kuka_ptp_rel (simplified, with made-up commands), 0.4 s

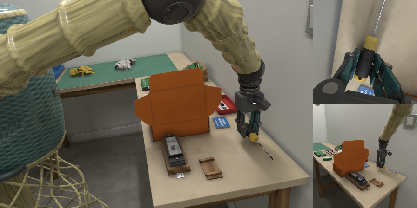R joints 110 20 42 85 -62 -54 -41, 841 -99 55, 1 1 -100, -100 3 -1, 33. Torso joints 657. Camera 456 -809 549, 9 90 -42, 98 -15 -12

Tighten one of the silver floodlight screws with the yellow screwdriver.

PTP_REL {A1 6.40, A2 8.96, A3 1.48, A4 14.92, A5 -2.93, A6 0.48, A7 -8.60}
GRIP(28.5)
